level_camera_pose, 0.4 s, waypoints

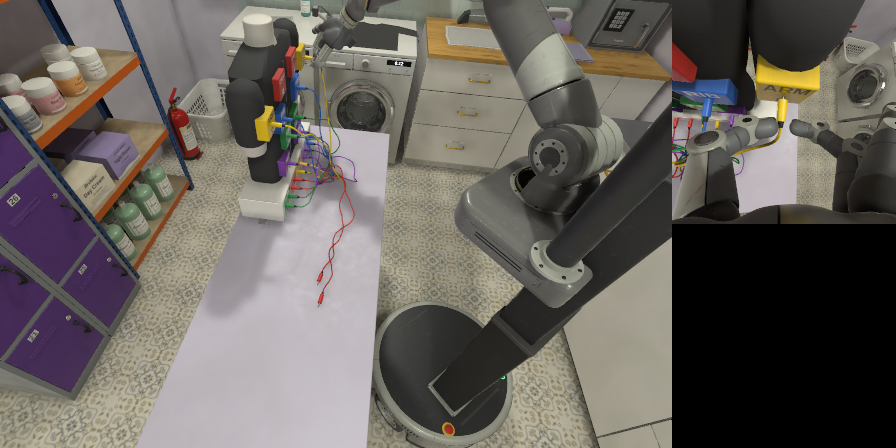R -58 529 1186, -59 78 22, 14 -17 97, 13, tips 0 -19 158, 30 124 157, 0 17 160, -30 122 159. Base. Camera 887, 3 76 64, 100 -3 0
R485632547441578522514483597013t500500500i500500500m500500500r500500500 B500500500

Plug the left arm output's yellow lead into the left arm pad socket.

R485632547441578522514483597005i500501499m500492500r500502498
